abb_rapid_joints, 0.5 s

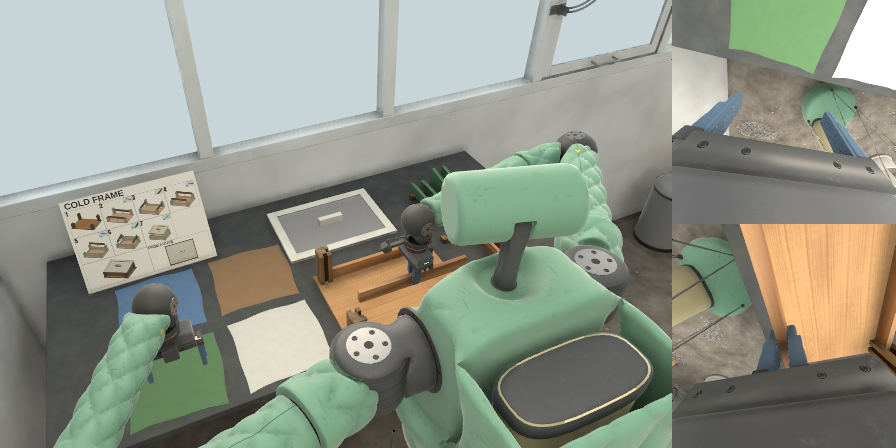R joints 89 44 -101 139 81 -84 6, 480 -92 165, 0 -1 -100, 100 0 0, 12. L joints 89 109 -91 137 -91 89 -153, 395 570 232, 0 0 -100, 0 -100 0, 110. Torso joints 704. Base. Camera -419 497 1235, 72 -29 -63, -39 -92 -3
T_ROB_R: MoveAbsJ [89.2,43.7,-100.5,138.7,81.2,-83.7,5.8], vmax, fine, tool0;
T_ROB_R: g_MoveTo 11.6;
T_ROB_L: MoveAbsJ [89.1,108.9,-90.6,136.6,-90.8,88.7,-152.5], vmax, fine, tool0;
T_ROB_L: g_MoveTo 110.0;
Set_torso [704.0];
Set_base [0.0,0.0,0.0];

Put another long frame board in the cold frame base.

T_ROB_R: MoveAbsJ [87.3,43.2,-103.3,137.9,77.1,-81.7,5.9], vmax, fine, tool0;
T_ROB_R: g_MoveTo 0.0;
T_ROB_L: MoveAbsJ [89.4,108.9,-90.2,136.6,-90.4,89.2,-152.6], vmax, fine, tool0;
Set_torso [699.7];
